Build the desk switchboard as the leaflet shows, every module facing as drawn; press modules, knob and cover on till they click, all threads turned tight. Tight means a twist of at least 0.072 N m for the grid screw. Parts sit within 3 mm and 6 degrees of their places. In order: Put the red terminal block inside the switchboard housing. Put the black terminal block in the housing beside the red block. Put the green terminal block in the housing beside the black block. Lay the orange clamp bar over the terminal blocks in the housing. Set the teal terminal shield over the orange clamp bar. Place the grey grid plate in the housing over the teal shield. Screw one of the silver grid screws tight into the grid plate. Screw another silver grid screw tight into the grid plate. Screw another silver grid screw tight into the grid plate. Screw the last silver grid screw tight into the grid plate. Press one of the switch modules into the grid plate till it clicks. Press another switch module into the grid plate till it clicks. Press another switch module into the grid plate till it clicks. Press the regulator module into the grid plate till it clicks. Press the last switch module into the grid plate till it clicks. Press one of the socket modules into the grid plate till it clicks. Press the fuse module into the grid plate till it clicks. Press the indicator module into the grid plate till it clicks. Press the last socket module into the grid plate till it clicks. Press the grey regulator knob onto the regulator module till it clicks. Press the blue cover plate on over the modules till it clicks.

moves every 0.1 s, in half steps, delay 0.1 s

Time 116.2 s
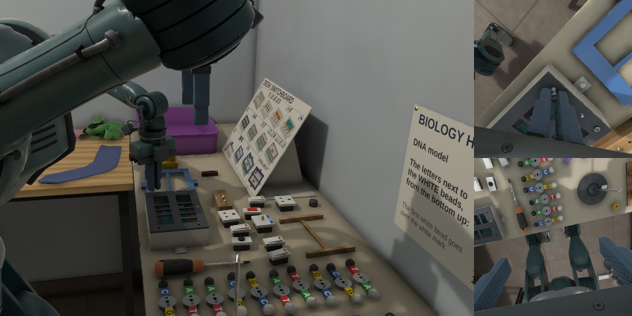C520 R488548420500600500523500403110e493505346 L452626519499600500570501572008e388546546

hold
hold
hold
hold
L500502500
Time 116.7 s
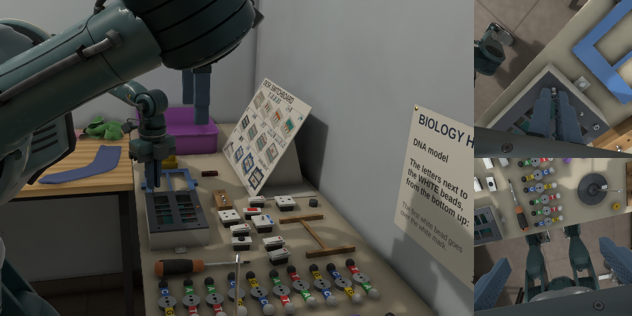C520 R488548420500600500523500403110e493505346 L452624519499600500570501572008e387546546

L500506500
L500510500
L500512500
L500510500
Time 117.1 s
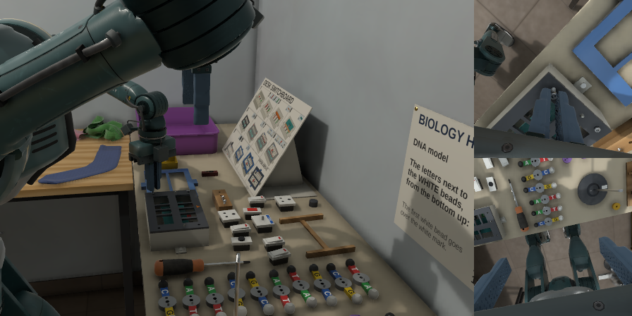C520 R488548420500600500523500403110e493505346 L452626519499600500570501572008e388546546

L500510500
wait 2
L500500500
L500492500
L500490500
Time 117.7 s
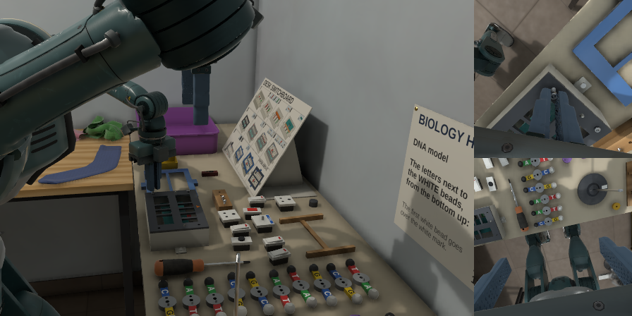C520 R488548420500600500523500403110e493505346 L452626518499600500570501572008e388546546

hold
L500498500
hold
hold
hold
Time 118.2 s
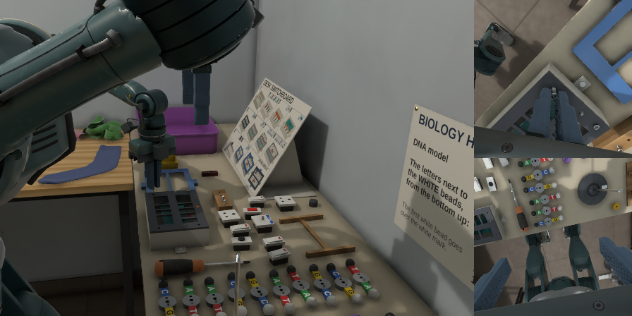C520 R488548420500600500523500403110e493505346 L452624518499600500570501572008e387546546

L500502500
L500506500
L500512500
L500512500
L500510500
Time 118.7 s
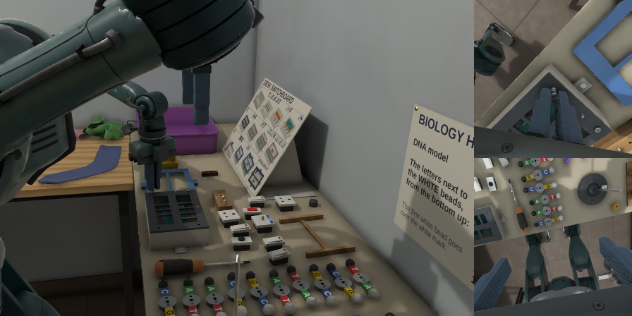C520 R488548420500600500523500403110e493505346 L452626518499600500570501572008e388546546

L500512500
hold
hold
L501500502
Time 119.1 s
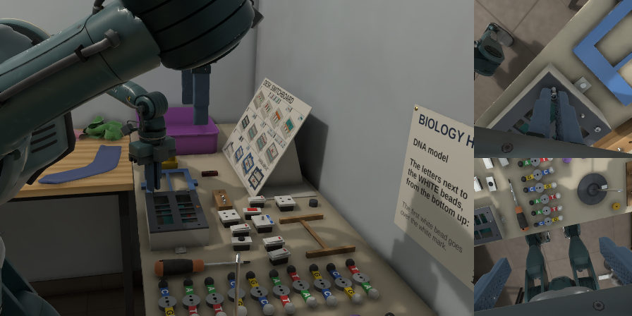C520 R488548419500600500523500403110e493505346 L452626518499600500570501572008e388546546

L501490502
L500490500
hold
L500498500
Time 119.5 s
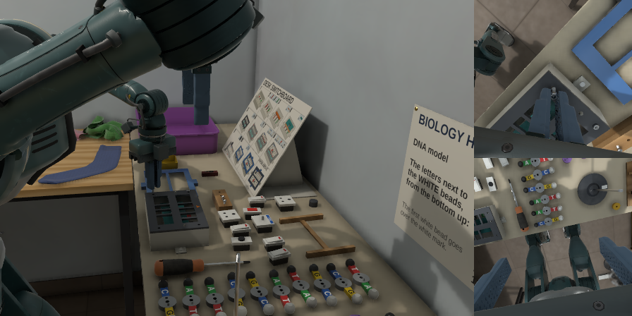C520 R488548420500600500523500403110e493505346 L452624518499600500570501572008e387546546

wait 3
L500502500
L500508500
L499512498
L499512498
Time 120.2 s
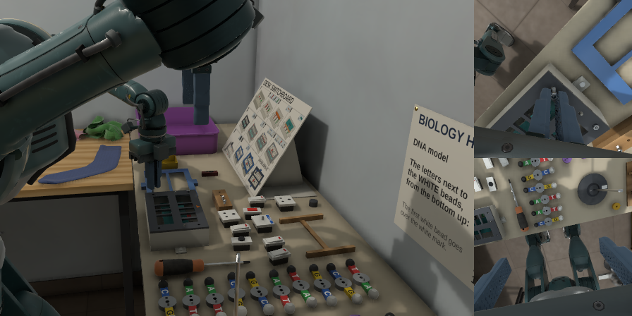C520 R488548420500600500523500403110e493505346 L452625519499600500570501572008e387546546

L500510500
L500510500
hold
hold
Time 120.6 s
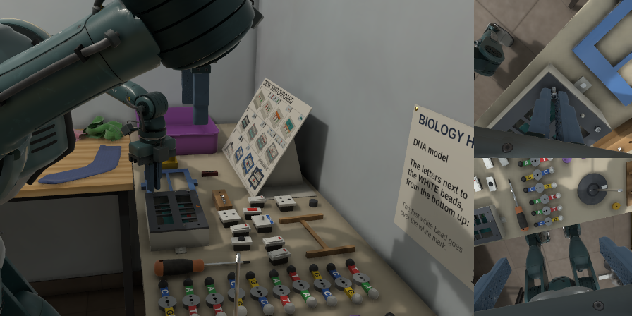C520 R488548419500600500523500403110e493505346 L452626518499600500570501572008e388546546

L500500500
L500490500
L500488500
hold
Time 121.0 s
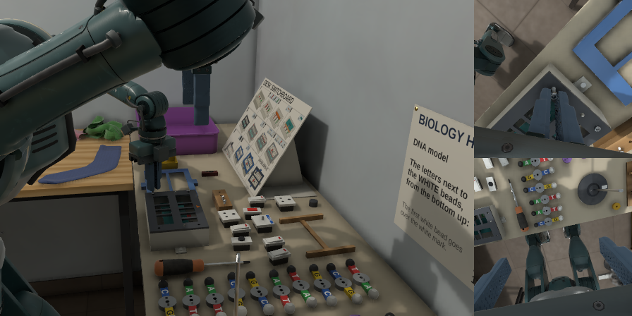C520 R488548420500600500523500403110e493505346 L452625518499600500570501572008e388546546

hold
hold
L501502502500502500500
L501504502
L500508500
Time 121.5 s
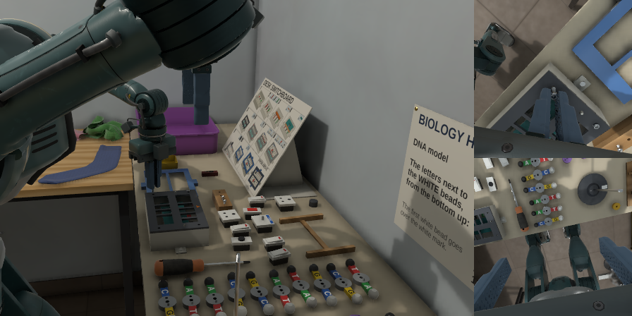C520 R488548420500600500523500403110e493505346 L452624518499600500570501571008e387546546

L500510500
L500512500
L500512500
hold
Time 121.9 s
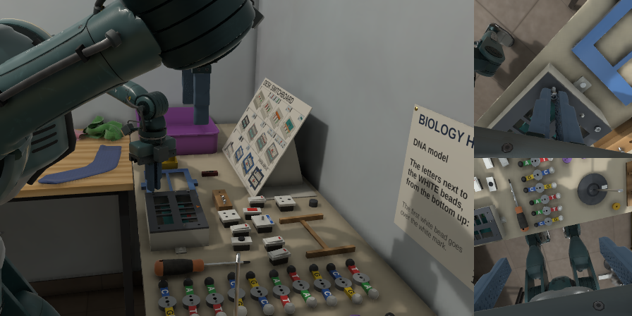C520 R488548420500600500523500403110e493505346 L452626519499600500570501571008e388546546

hold
L500500500
L500490500
L500490500
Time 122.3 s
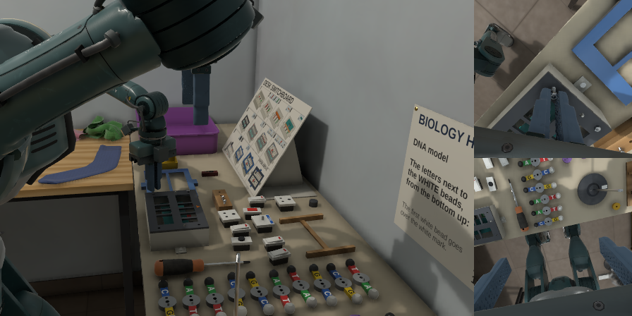C520 R488548420500600500523500403110e493505346 L452626518499600500570501571008e388546546

hold
L500498500
hold
hold
hold
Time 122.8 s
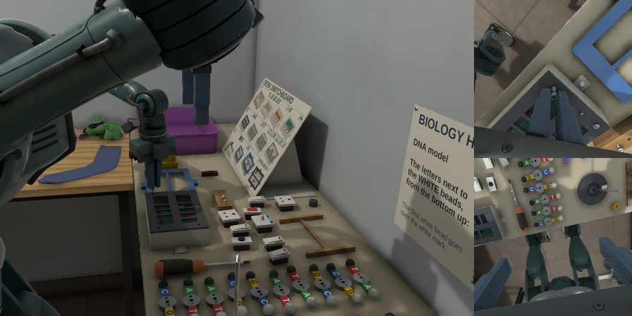C520 R488548420500600500523500403110e493505346 L452624518499600500570501571008e387546546

L498502501
L499506502
L498508501
L500508500
L500508500
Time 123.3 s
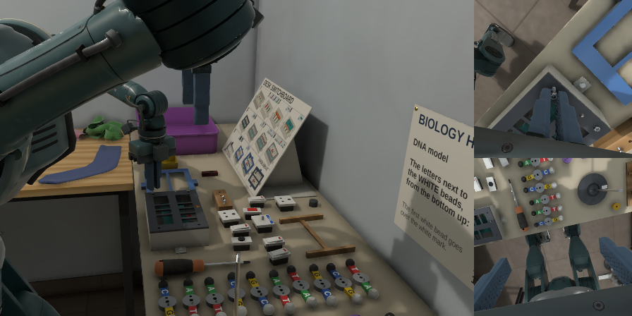C520 R488548420500600500523500403110e493505346 L452625519499600500570501571008e387546546

hold
hold
L500508500
L500510500
L500512500
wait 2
L500500500
L500492500
